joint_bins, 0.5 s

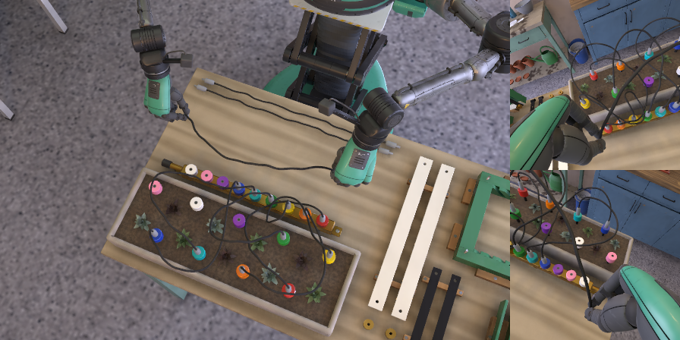R joints 128 58 -110 95 103 -65 43, 564 -215 197, -23 30 -93, 97 0 -24, 0, tips 15 40 125, 16 55 127, 6 44 65, -10 42 58, -21 41 52. L joints 128 48 -102 88 98 -74 55, 591 183 261, -17 -29 -94, -97 -15 21, 0, tips 16 -38 125, 16 -54 126, 7 -44 66, -10 -42 58, -22 -41 52. Torso joints 205. Base. Camera 1035 269 1413, -31 -20 -93, -39 92 -7

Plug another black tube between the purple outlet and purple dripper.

103 88 145 75 156 150 123 0 128 128 128 128 128 128 128 128 128 128 128 128 128 128 128 102 75 142 60 141 155 132 0 128 128 128 128 128 128 128 128 129 128 129 129 128 128 129 128 128 128 128
